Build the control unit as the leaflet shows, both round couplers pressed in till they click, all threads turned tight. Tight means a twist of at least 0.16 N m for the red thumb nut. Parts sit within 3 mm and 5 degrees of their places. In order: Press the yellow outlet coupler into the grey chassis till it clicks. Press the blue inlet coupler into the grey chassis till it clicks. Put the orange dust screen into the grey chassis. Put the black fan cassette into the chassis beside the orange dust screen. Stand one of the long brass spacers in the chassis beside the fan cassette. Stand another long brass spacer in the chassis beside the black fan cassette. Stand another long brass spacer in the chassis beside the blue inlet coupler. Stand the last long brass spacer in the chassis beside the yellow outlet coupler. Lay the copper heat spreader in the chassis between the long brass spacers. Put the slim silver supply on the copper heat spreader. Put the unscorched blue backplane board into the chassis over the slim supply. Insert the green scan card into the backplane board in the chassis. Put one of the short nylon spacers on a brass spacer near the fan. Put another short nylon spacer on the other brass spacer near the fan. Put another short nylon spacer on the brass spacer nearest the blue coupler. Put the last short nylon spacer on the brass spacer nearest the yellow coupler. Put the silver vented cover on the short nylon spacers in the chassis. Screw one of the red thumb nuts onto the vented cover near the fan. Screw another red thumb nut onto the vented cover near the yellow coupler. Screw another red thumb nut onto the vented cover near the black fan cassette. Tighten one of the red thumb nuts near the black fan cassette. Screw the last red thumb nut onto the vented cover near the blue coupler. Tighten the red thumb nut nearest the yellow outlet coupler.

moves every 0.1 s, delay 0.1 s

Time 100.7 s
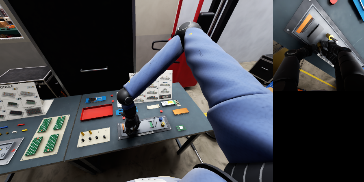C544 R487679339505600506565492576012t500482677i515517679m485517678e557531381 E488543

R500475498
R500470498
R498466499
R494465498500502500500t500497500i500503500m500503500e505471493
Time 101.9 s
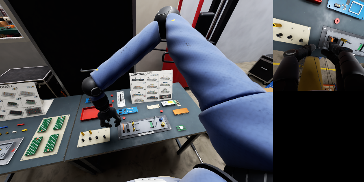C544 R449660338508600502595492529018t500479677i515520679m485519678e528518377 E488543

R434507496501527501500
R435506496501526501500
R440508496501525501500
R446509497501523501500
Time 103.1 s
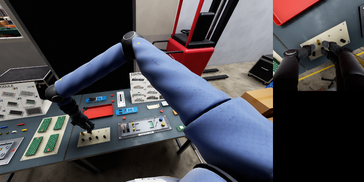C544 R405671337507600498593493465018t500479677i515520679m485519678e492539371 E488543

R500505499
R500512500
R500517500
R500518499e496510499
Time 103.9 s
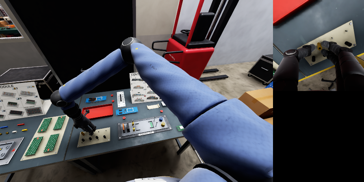C544 R405681337507600498593493465018t500479677i515520679m485519678e491545370 E488543

R500499499t500505500i500495500m500496500
Ri500494500m500495500
Rt500505500i500494500m500495500
Rt500505500i500494499m500495500
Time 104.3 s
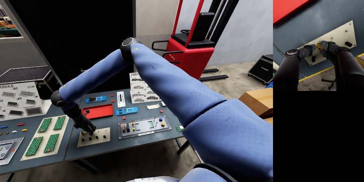C544 R405681337507600498593493465010t500483677i515515679m485516678e491545370 E488543

Rt500505500i500494499m500495500
Rt500505500i500494500m500495500
Rt500502499i500499499m500499499
Rt500504498i500498499m500497499
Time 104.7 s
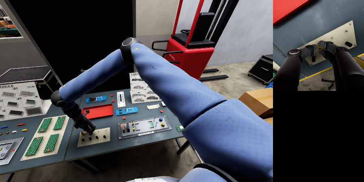C544 R405681337507600498593493465002t500487677i515510679m485512679e491545370 E488543

Rt500505497i500497498m500497498
Rt500506498m500495499
Rt500505498m500496498
hold
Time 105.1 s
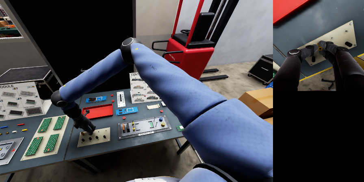C544 R405681337507600498593493465000t500488676i515510678m485512678e491545370 E488543

hold
R500493499
R501487499
R506481500
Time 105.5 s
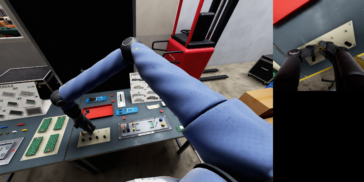C544 R405679337507600498593493465000t500489676i515510678m485512678e491545370 E488543

R515479502
R533479505
R549481508
R560482511e554483517
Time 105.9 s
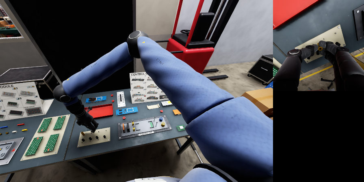C544 R415672339507600498593493465000t500489676i515510678m485512678e498539373 E488543

R564483512e560482516
R565484511e561484513
R563485511e564485511
R562485511e562487507
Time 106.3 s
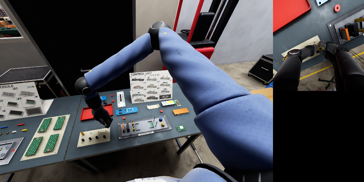C544 R444664344506600498593494465000t500489676i515510678m485512678e529530380 E488543

R562485511e564486504
R563486510e566486501
R564485511e568486497
R563484511e570488494
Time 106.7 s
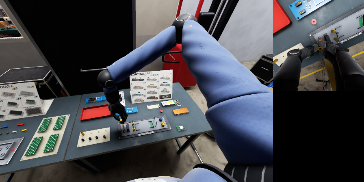C544 R468659348506600498593494465000t500489676i515510678m485512678e550525380 E488543

R562485511e570488490
R562485511e570488486
R562485511e570488481
R562484511
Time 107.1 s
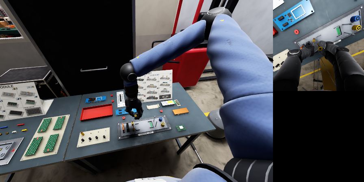C544 R494653352506600498593494465000t500489676i515510678m485512678e579519375 E488543

R562486511
R559490510e567498472
R553497509e557502474
R538509506e541509482
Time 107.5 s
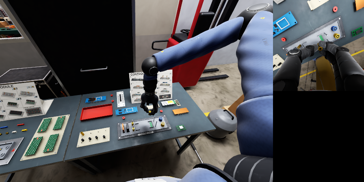C544 R519648357506600498593494465000t500489676i515510678m485512678e608516364 E488543

R523518504
R510518502
R502512500
R500506499
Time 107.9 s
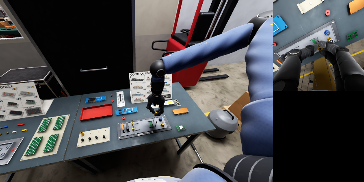C544 R529655358507600498593493465000t500489676i515510678m485512678e619520359 E488543

hold
hold
hold
hold
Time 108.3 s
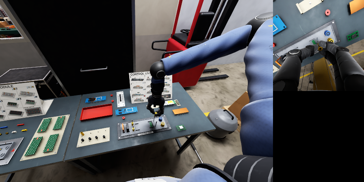C544 R529656358507600498593493465000t500489676i515510678m485512678e619522359 E488543

hold
R498498499
R497498499
hold
hold
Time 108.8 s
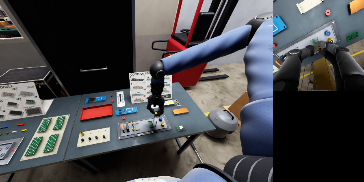C544 R529656358507600498593493465000t500489676i515510678m485512678e618522360 E488543

hold
R499503501
R499507504499500499500
R499508503
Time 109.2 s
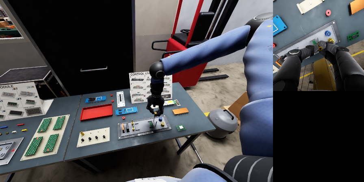C544 R528657359507600498593493465000t500489676i515510678m485512678e618522360 E488543

R499507501
R499506499
R499507498
R499511498
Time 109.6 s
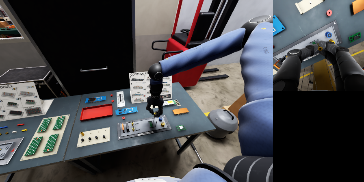C544 R528661360508600497593492465000t500489676i515510678m485512678e617525361 E488543

R499516499e499511503
R500520499e496512504
R500520499e499514503
R499520499
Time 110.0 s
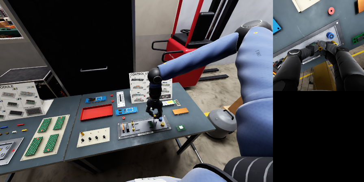C544 R528669360508600497593491465000t500489676i515510678m485512678e615529363 E488543

R499520499
R499518499
R499515499
R499510499
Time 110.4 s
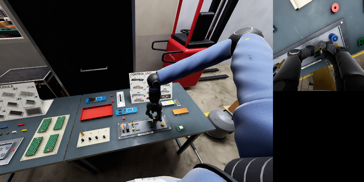C544 R528677360508600497593491465000t500489676i515509677m485512678e614535365 E488543

R499506499
hold
hold
Rt500502499i500499500m500497499
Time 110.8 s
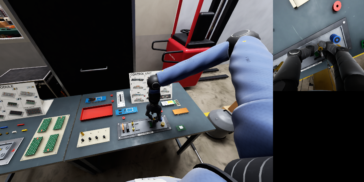C544 R528680360508600497593492465000t500489676i515509677m485512678e613537365 E488543

hold
hold
hold
R500499499
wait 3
Rt500502499
R500498499t500499500i500503500m500500499
Rt500495500i500506500m500503500
Rt500494500i500507500m500504500
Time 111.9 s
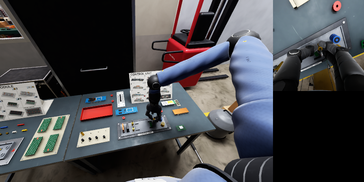C544 R529680360508600497593492465001t500488676i515509678m485513678e614537365 E488543

Ri500507500m500504500
Ri500503500m500502500
hold
hold
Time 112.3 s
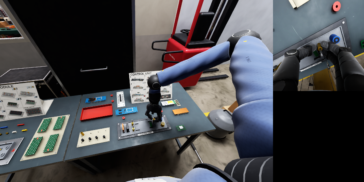C544 R529680360508600497593492465013t500482676i515517677m485517678e614537365 E488543

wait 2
R499492498
R499483498
R499474499e504481495
R499469499e504479494
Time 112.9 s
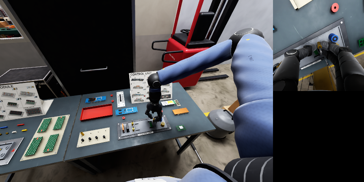C544 R529675360508600497593492465013t500482676i515517677m485517678e614535364 E488543

R498465498
R494465498500501499500t500497500i500503500m500503500
R477468495500507499500
R458475491500514500500e467486513
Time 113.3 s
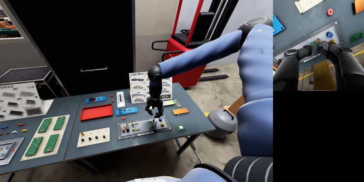C544 R527662360508600498593492463015t500480676i515518677m485518678e616526362 E488543

R443487489500518500500e451493521
R437497488500520500500e442501523
R435502487500521500500
R436504485500521500500
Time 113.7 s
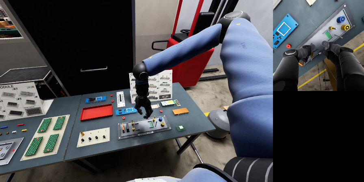C544 R504657356507600496580492440018t500479676i515520678m485520678e596522371 E488543

R437503486500521501500e445513516
R437504486500521501500e445512513
R435503486501521501500e443512510
R434504486501521501500e442515507
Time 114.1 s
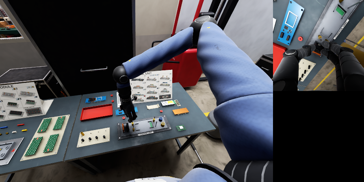C544 R477659351505600494558492419019t500479676i515520678m485520678e570526379 E488543

R435503487501521501500e447516505
R436503486500521501500e449517503
R436504486500522501500e448516500
R436504487501521501500
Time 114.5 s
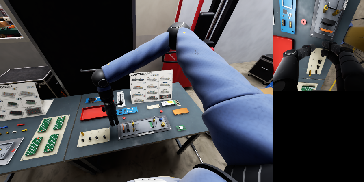C544 R450661346503600492530492405019t500479676i515520678m485520678e545532381 E488543

R436503487501521501500
R436503486501521501500
R435504485501521501500e442501487
R436504486501521501500e441492483
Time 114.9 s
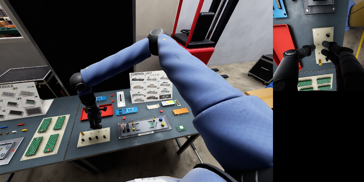C544 R423663341501600492499492400019t500479676i515520678m485520678e522539380 E488543

R439503487501520501500
R445507488501518501500
R457511491501514501500
R470514494501510501500
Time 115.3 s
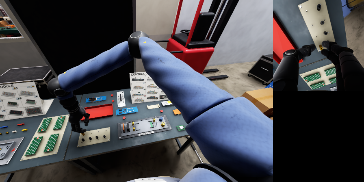C544 R399665337499600493472493404019t500479676i515520678m485520678e499540374 E488543

R483514497501506501500
R493510498
R499505499
hold
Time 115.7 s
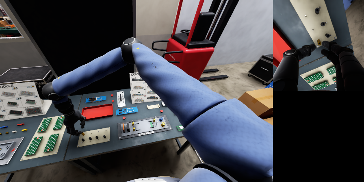C544 R392671336498600494465493407019t500479676i515520678m485520678e491546371 E488543

hold
hold
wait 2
R501500499
hold
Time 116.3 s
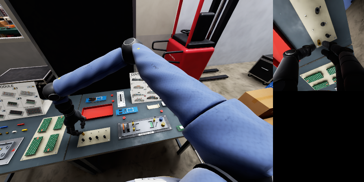C544 R393671336498600494465494406019t500479676i515520678m485520678e491546371 E488543

hold
hold
R500505499
R501512498
R501517498
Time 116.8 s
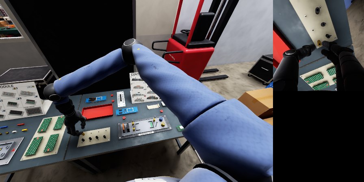C544 R393673336498600494465494406019t500479676i515520678m485520678e491547371 E488543

R500517499e497510500
R500514499
R500511498
R500505498
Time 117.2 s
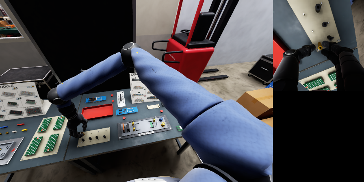C544 R393680336498600494465494406019t500479676i515520678m485520678e490551370 E488543

R500501499
hold
Rt500504500i500497500m500496500
Ri500496500
Rt500504500m500496500
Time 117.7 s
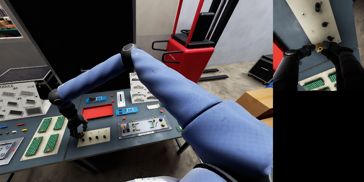C544 R393681336498600494465494406017t500480676i515519678m485519678e490552370 E488543

Rt500504500i500496500m500495500
Rt500504500i500496500
Rt500504500i500496500m500495500
Rt500504500i500496500m500495500
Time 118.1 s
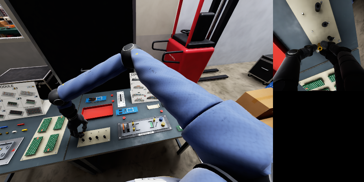C544 R393681336498600494465494406006t500485676i515514678m485514678e490552370 E488543

Rt500499500i500496500m500495500
Rt500501500i500500499m500499500
Rt500504498i500498499m500499499
Rt500506498m500499499
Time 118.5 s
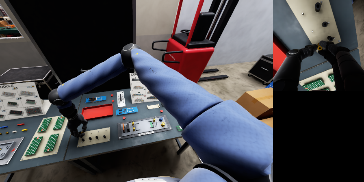C544 R393681336498600494465494406003t500486677i515512678m485510678e490552370 E488543

Ri500497499m500498499
Ri500496499m500498499
hold
Rt500502499i500497499
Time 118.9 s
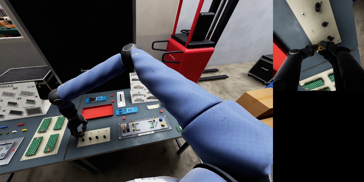C544 R393681336498600494465494406000t500489676i515513678m485510678e490552370 E488543

R500498499m500499500
R500493499
R500487499
R503479499
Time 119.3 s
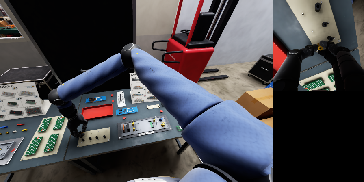C544 R393680336498600494465494406000t500488676i515512678m485509678e490551370 E488543

R509474499
R526472502
R543473505e541481516
R557480506e553483519
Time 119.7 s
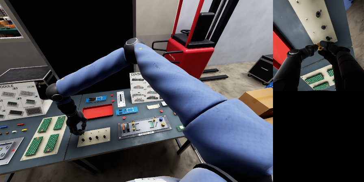C544 R400669336498600494465494406000t500488676i515512678m485509678e501543375 E488543

R563487506t500503499i500496498e557487518
R566491506m500498499e560491516
R565492506t500504499i500496498e561491513
R564492506i500496499
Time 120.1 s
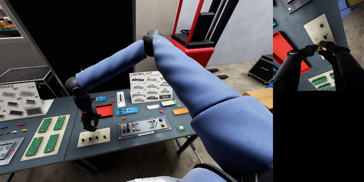C544 R423665338497600495465494406000t500488676i515512677m485509678e519539379 E488543

R564491506
R565491506e564492504
R564491506e565491501
R564491507e569491498
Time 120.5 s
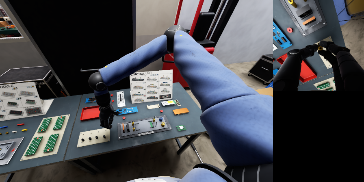C544 R450661341497600495465494406000t500489676i515512678m485509678e546535382 E488543

R564491506e569492494
R564491506e571493490
R563491506e571493486
R564491506i500494498e572494481
